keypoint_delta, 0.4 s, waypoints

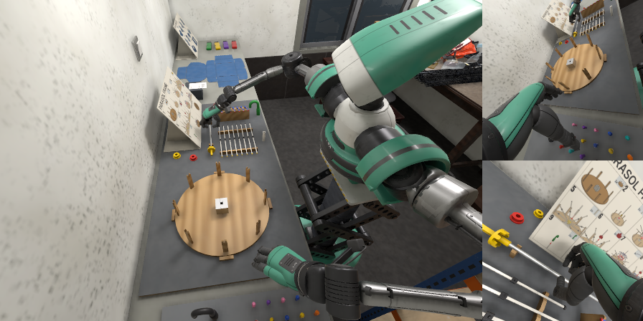R -182 767 968, -7 100 0, -99 -7 -13, 11, tips 18 28 106, 17 66 108, 6 44 74, -10 40 66, -21 39 60. L 91 597 182, 0 100 -1, 68 0 -73, 96, tips 15 12 123, 21 -106 124, 4 -106 125, -12 -107 122, -28 -104 102. Base. Camera 826, -1 73 69, 100 2 0

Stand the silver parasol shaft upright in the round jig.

R495530503496499500505500501t500501500i500499500m500500500r500500500l500500500 L500500500
